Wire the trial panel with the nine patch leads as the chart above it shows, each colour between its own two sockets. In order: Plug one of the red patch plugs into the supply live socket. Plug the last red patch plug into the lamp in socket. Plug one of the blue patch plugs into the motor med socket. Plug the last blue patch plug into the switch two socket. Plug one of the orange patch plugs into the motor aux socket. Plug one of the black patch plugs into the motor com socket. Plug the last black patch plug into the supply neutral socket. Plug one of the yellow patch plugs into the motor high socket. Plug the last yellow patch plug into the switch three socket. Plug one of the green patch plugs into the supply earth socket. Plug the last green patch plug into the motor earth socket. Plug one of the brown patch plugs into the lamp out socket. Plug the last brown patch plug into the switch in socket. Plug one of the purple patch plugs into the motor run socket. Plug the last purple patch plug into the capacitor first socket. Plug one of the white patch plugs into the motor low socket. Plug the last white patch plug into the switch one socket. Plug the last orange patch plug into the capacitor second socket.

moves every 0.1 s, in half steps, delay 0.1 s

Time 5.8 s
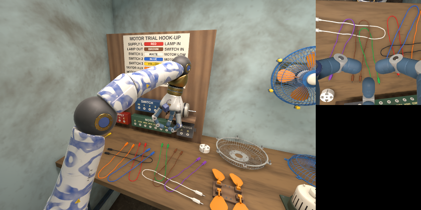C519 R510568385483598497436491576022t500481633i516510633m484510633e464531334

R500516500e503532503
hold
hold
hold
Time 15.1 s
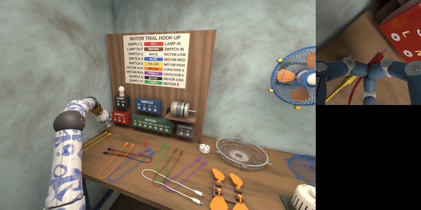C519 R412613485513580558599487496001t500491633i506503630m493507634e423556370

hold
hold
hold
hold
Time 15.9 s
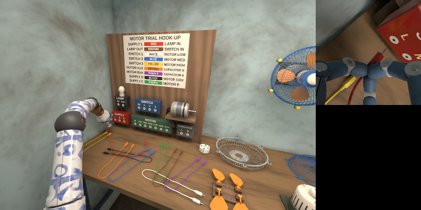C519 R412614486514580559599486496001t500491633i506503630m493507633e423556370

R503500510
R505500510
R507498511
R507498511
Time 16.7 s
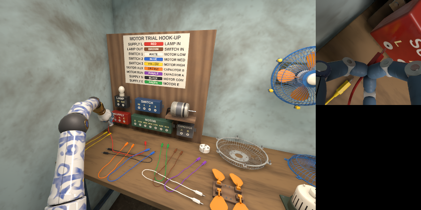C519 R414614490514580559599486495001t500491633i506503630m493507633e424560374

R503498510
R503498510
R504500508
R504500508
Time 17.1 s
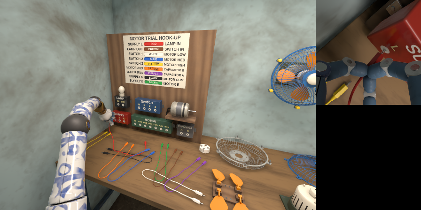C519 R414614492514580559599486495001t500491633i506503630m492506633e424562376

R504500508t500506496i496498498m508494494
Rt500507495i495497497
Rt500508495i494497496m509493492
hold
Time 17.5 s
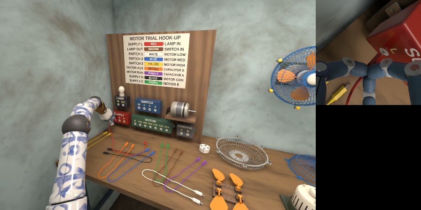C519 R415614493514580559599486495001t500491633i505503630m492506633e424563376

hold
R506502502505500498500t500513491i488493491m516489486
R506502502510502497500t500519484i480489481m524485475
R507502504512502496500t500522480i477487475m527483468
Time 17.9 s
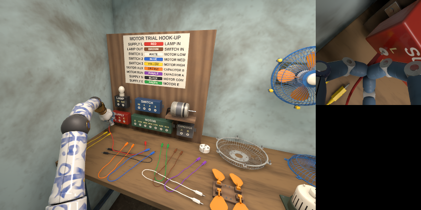C519 R415614493515578561599485495001t500491633i505503630m492506634e424562376

R504500508510502495500t500523480
R506498508511502493500
R505500510511502493500
R507498511508502496500
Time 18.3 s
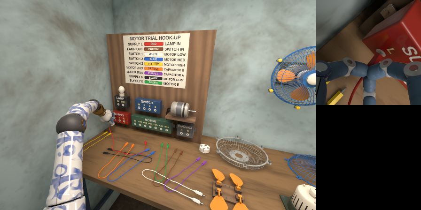C519 R415614494518573566598482492000t500492633i505503630m492506634e421560373

R508498513m527482467
R510500514
R509502516
hold
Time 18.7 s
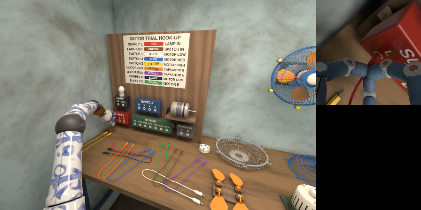C519 R416614495519571567598482491000t500492633i504503630m492507634e420560373

hold
R506500506t500522480
R506500502t500516486i484490484m521486477
R504500501t500504495i497498496m507494491
R504500499t500494499i508504502m496501498
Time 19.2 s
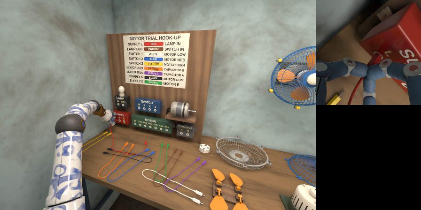C519 R416614495519571567598482491000t500491633i504503630m492506634e420560373

Rt500493500i510505503m494502499
R501494496t500493500m493502500
R498482482t500496501i504503502m496502501
R500470468498498499500t500499500
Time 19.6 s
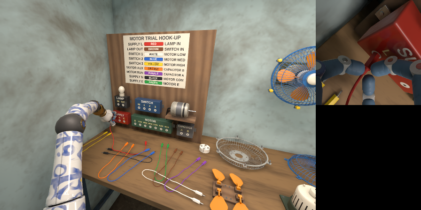C519 R417614495520571568598481491013t500485632i512507632m488507632e421560373

R511464455498494499500t500501500
R526466448496492499500t500498500i503502500m498501500
R543468441494488498500m497501500
R557474437492486497500
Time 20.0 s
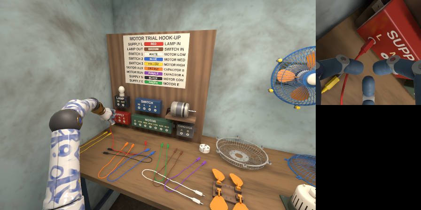C519 R419607486518571568598481495016t500484632i514508633m486508632e423551364

R569480435492484497500
R574484437491482497500
R579490436491480497500
R583496437491480497500
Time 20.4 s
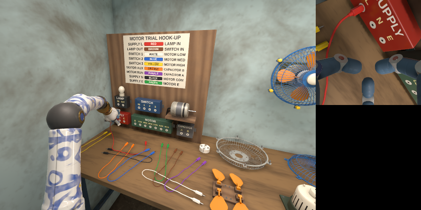C519 R432602473511574566597478508022t500481633i516510633m483509632e434541351

R583500442491480495500
R585504442489480494500
R585508442491480495500
R585514444491480495500
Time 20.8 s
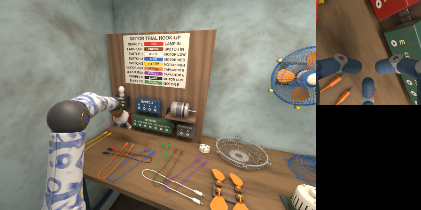C519 R448602461505577563595476521022t500481633i516510633m483509632e443536340

R584520446492480493500
R581524449492480493500
R576530456493482496500
R567534464493484496500
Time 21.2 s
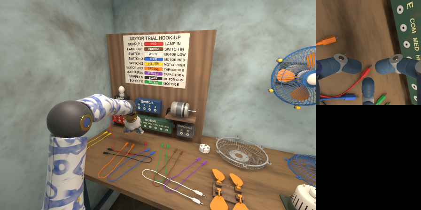C519 R465605449499580560589474536022t500481633i516510633m483509632e449534334

R553540474496488494500
R542542483497490497500
R527542495497494497500
R516538503
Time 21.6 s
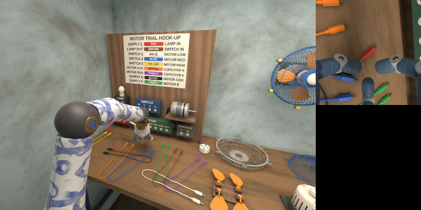C519 R480614442495582556584472547022t500481633i516510633m483509632e453535336

R505522504498498499500
hold
hold
hold
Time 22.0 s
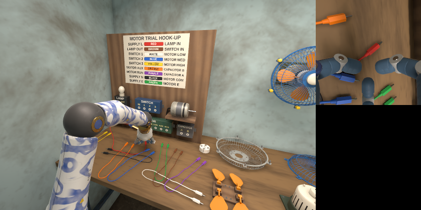C519 R482619442495583555583473549022t500481633i516510633m483509633e455536338

R501510511
R500520519
R500528525500502500500
R499528527
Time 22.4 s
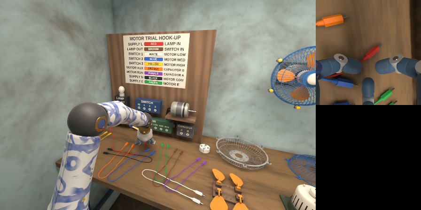C519 R482622445495583555583473549022t500481633i516510633m483509633e456537340

R502532526
R501532522
R499526515
R499522508
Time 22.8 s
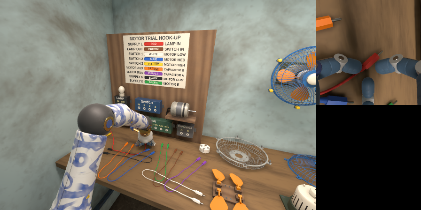C519 R482629450495583555583473548022t500481633i516510633m483509632e458540347

R499516504
R499512502
hold
hold
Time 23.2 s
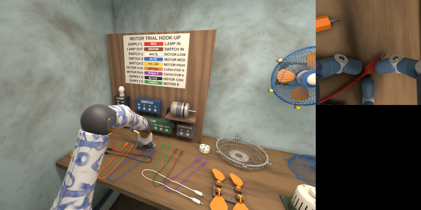C519 R481631451495583555583473548021t500482632i516510633m484510632e459541349

Rt500505500i496497500m504498500
hold
Ri496497500
Rt500504501i496497500m504497500
Ri496498500
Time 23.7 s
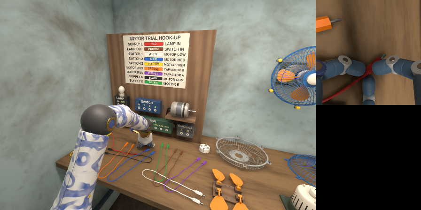C519 R481632451495583555583473548012t500487632i512507633m487508632e459541349

Rt500503501i499500500m504497500
R500506500m499500500
Rt500501498i496499498m503498498
Rt500503497i494497497m504497496
hold
R500504500m505496496
R500500500
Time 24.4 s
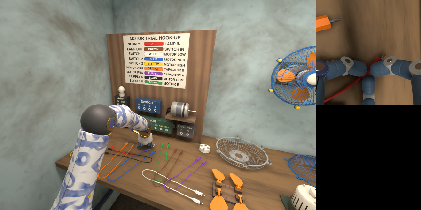C519 R481632451496583555583472548008t500489633i510506631m489507633e459541349

R500496500
R500490500t500504497i498499500
R500482500t500503498i501500502m504497497
R500476500
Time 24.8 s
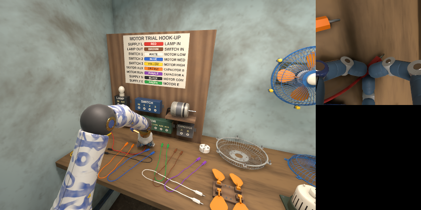C519 R481630451496583555583472548006t500489632i508505631m489507633e459541348

R500468500
R500462500i500500501m503497498
R500468500m502497498
R500482500
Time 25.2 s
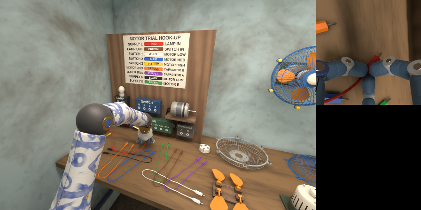C519 R481624451496583555583472548005t500490632i509505632m490506632e457540346

Ri499500500
Ri499499499m503497498
hold
R500488500t500504498i498498498m505496497
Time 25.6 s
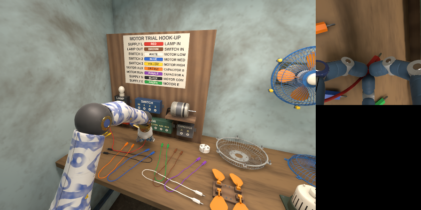C519 R481622451495583555583472548005t500490632i509505632m490506632e457539346

R497466501t500504497i497498498m505496496
R489444502503502499500t500505497
R479432506504504499500i498499499m505495496
R466426507504506501500i496498497m506496496
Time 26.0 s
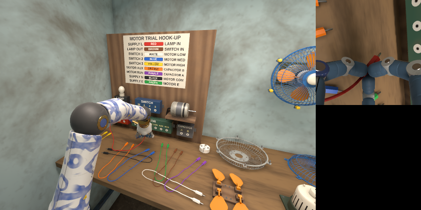C519 R480614452496583556584472547004t500490632i508504631m490506632e455538344

R451424513506510502500
R435426518508512501500
R421430522509514499500
R413436525511516499500
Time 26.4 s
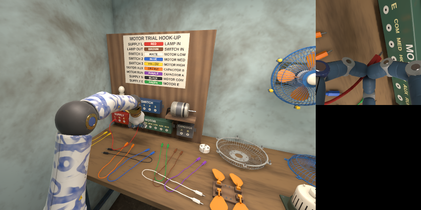C519 R468598455500580560587470539002t500491632i506503630m491506632e449536339

R409446526511518499500
R406452527511518499500
R402458532513518498500
R403464537513518498500
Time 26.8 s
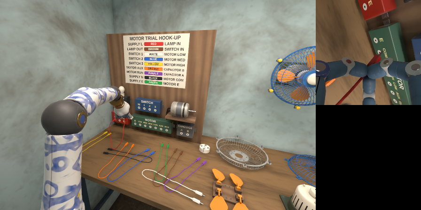C519 R449586461509575565591467526002t500491632i506503630m491506632e443535338

R404468539513518498500i497499499
R409474545513518498500
R419482551511518498500t500504498
R436490558510514497500t500505497m506495495
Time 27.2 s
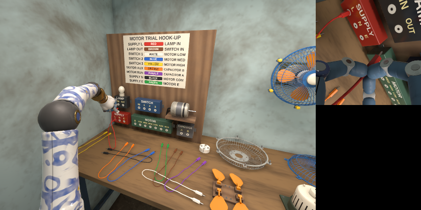C519 R429580470519569570593463510002t500491632i506503630m491506632e435537344

R458500562509510499500i496498498m507495495
R483508557506506500500t500506496i495497497m508494494
R498512550504504499500
R507510534t500505497i496498498m507495495
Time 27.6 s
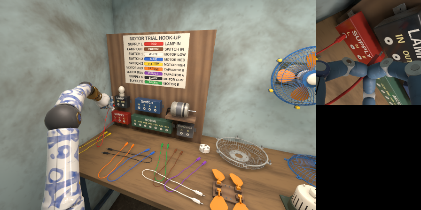C519 R421580482525566571593462502002t500491632i506503630m491506633e427545357

R506504515i497499499m506496496
hold
hold
Ri497498498m506495495
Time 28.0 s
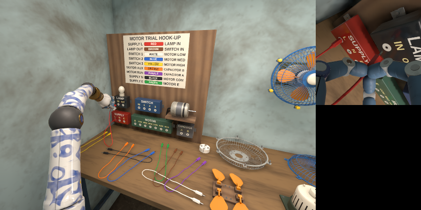C519 R422581485526565572593462501002t500491633i506503630m491507633e426548362

hold
hold
hold
hold
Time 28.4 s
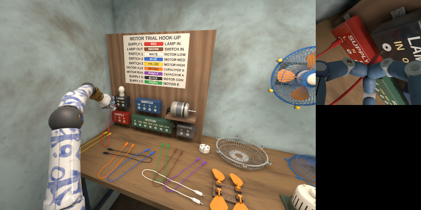C519 R422581485526565572592462501002t500491633i506503630m491507633e426548361

hold
hold
hold
hold
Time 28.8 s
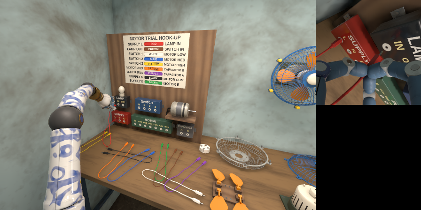C519 R422581485526565572593462501002t500491633i506503630m491507633e426548361

hold
hold
hold
hold
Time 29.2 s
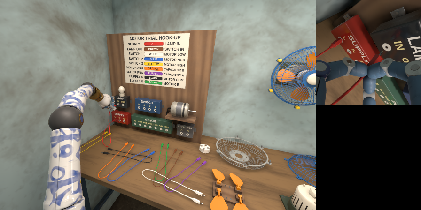C519 R422581485526565572593462501002t500491633i506503630m491507633e426548361

hold
hold
R502498505496502501500
R503498510493506502500
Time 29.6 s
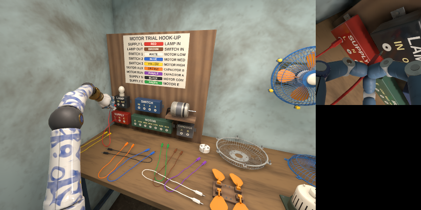C519 R422581485526565571593462501002t500491633i506503630m491507633e426548361

R504500512493506502500
R505500510493506502500
R506498508
R503500510
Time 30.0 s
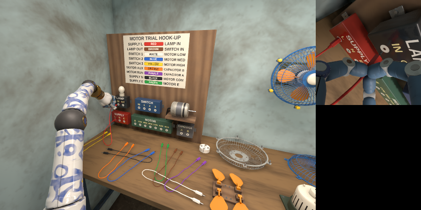C519 R423581487528569566593463499002t500491633i506503630m491507633e426553367

R504498508
R504500508
R503500510
R503500510
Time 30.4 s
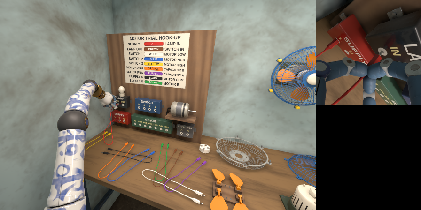C519 R424581489528569566593463499002t500491633i506503630m491507633e426555370

R503500510
Ri496498498m507495495
R504500506t500506496i495498497m508494494
Rt500507496i495497497m509494494
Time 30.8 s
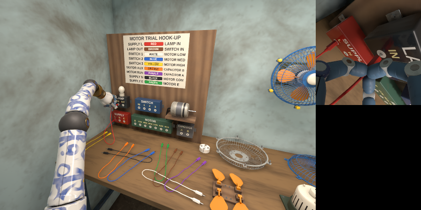C519 R424581490528569566593464499002t500491633i506503630m491506633e426557372

hold
hold
hold
hold
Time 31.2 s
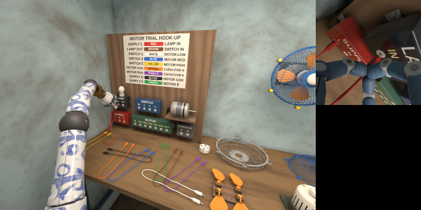C519 R424581490528569566593464499002t500491633i505503630m491506633e426557372

hold
hold
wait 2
R502502505t500509494i492496494m512493491
Rt500516488i485491486m520488482
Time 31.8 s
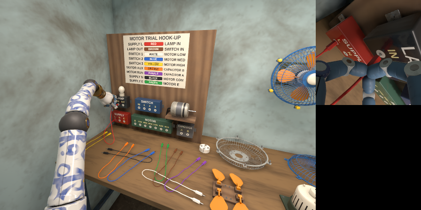C519 R424581490528569566593464499002t500491633i505503630m491506633e426557372

R504502508t500522481i478487475m527484470
R507502511i477487475
R506502513t500522480m527483469
R504500512
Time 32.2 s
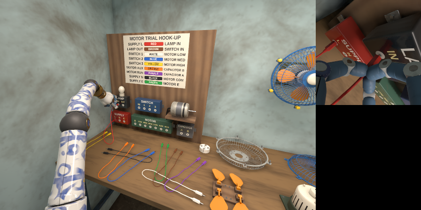C519 R424581491528569566593464499001t500491633i504503629m491506633e426558373

R506502515
R507502515
R509502518
R510502520
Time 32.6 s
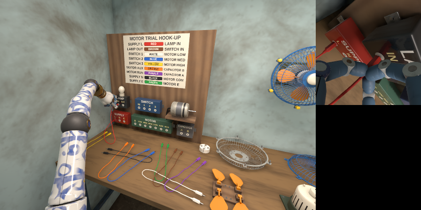C519 R424581491528570566593464499000t500491633i503503629m490506633e426559374

Ri480487477
R511504518
hold
hold
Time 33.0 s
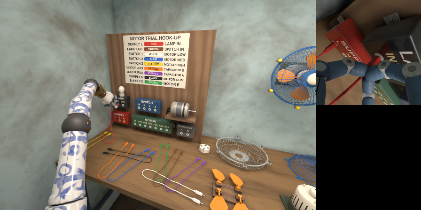C519 R424581492528570566593464499000t500490633i502502629m490506633e426560375

R508504513
R508504509
R506504506
R504504501
